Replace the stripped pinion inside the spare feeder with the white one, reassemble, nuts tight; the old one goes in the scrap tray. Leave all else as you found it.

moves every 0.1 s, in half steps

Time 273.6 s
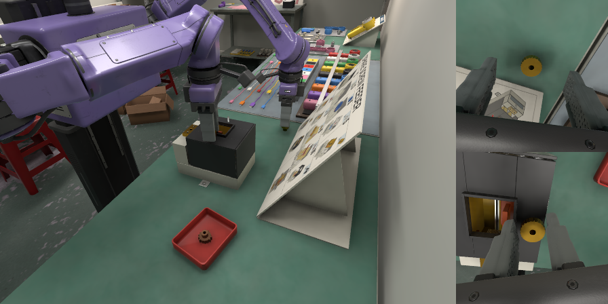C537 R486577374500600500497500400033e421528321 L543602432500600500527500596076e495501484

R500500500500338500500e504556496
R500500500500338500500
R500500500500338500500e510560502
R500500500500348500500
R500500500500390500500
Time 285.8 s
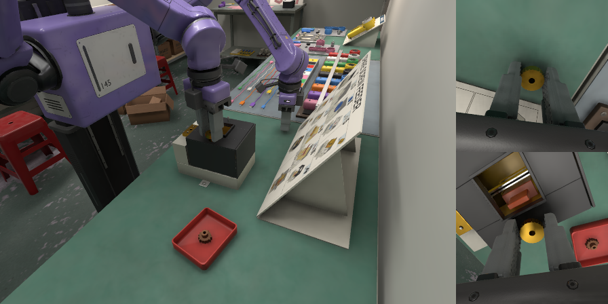C537 R486578374500600500572500431045e416478363 L543610432500600500527500596024e497505481

hold
hold
R500496500500498500500 L500496500500498500500
R498478498500494500500 L496478496500492500500
R496458492500486500500 L488454490500480498500
R485448470500456500500 L465430473502458498500
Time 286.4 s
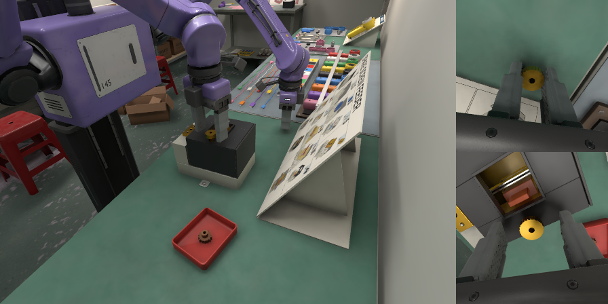C537 R487576374500600500574500432060e415477362 L543608432500600500525501597024e496503481

R472446445500422500500e450502425 L441412456502438500500e447430473
R460458421500396500500e439514398 L422404438502422500500e433424462
R455468407500382500500e435526386 L412402428500414500500
R453480401500380500500e433538386 L406406425500410500500
R453486401500378500500e431548392 L402410425500408502500
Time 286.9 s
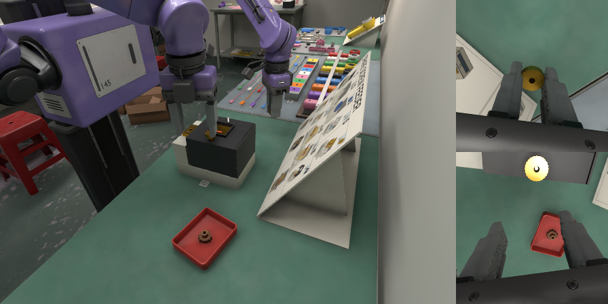C537 R480567359500600500600500493060e403480344 L529589420501600500473500596024e483488474

R451492401500378500500e431558398 L400414425500408502500
R451498401498378500500e431564404 L398416421500408502500
R451506401498380500500e434570412 L396422419500408500500
R453512407498384500500e440574424 L394430417500410500500e407470453
R462520423498402502500e452566439 L400452423500416500500e425484460
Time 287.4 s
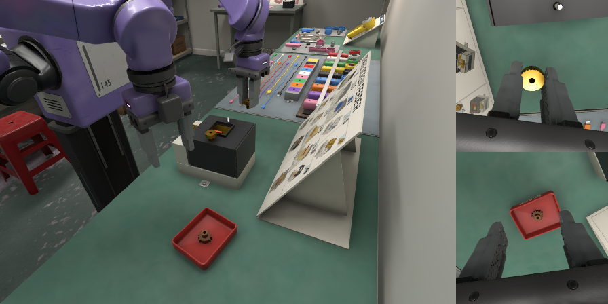C537 R470566340501600501572499570060e389493324 L508572404501600500421500561024e463478463

R472526447498424502500 L412476432500426500500e449494467
R485520470498452502500 L441504454498446502500e479504479
L467524475498468502500e498508484
R500504496 L488526490e508508492
R502500500500498500500 Le506504496
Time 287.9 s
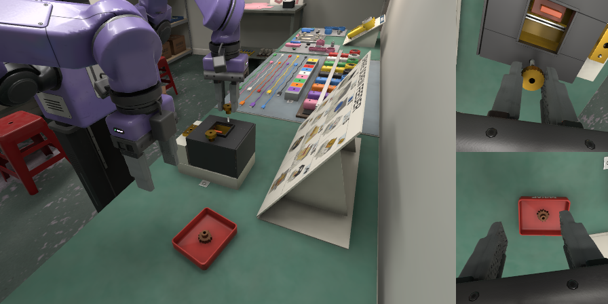C537 R467570332500600500543500590060e385500319 L497572395500600500404500529024e457478458

R500500500
hold
hold
hold
L500506500
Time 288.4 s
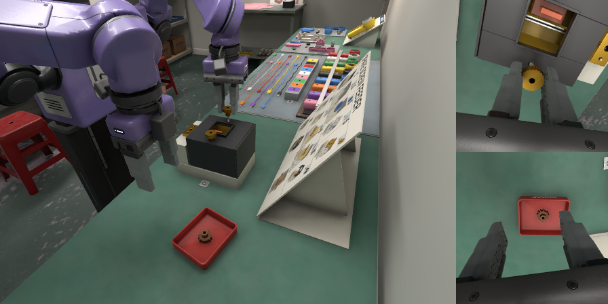C537 R466570332500600500543500590060e385500319 L496573395500600500404500529024e458479458

L500510500
L500514500
L500514500
hold
L500506502
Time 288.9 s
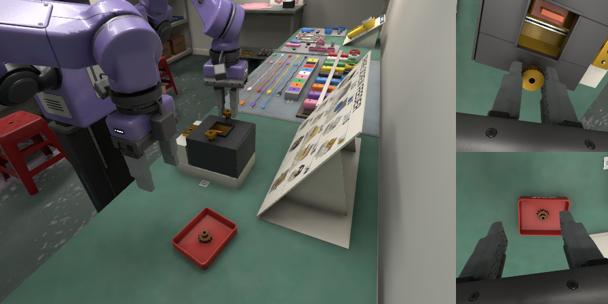C537 R467570332500600500543500590060e385500319 L496575395500600500404500529024e458479457

hold
hold
hold
L500504500
L500510500500508500500
L500510500500548500500
